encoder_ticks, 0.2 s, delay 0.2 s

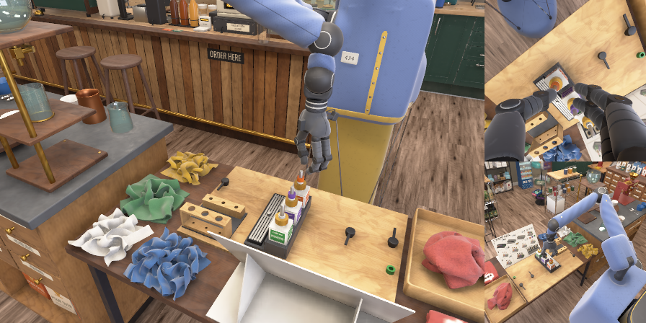R joints 119 25 -114 121 -67 14 132, 638 -42 222, 4 1 -100, 63 78 4, 30, tips 0 -27 176, 15 26 178, -15 25 178. Torso joints 643. Base. Camera 1486 165 803, -74 -38 -56, -45 89 -1
3399,2331,747,3420,1290,2207,3555,30,0,-27,176,15,26,178,-15,25,178,643,0,0,2048

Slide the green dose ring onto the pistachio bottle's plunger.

3380,2215,725,3314,1333,2227,3140,32,0,-28,176,15,27,178,-15,26,178,645,0,0,2048
